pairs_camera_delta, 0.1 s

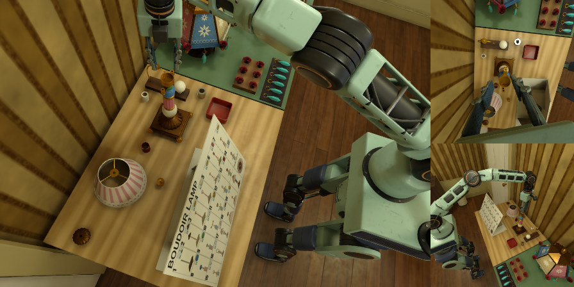R -138 -223 759, -11 39 92, 99 0 11, 48. Base. Camera 929, 11 -42 -90

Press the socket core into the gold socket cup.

position x=-4 y=-27 z=-8 rotation rx=+4.6 ry=-3.6 rz=-6.7 grip=-3
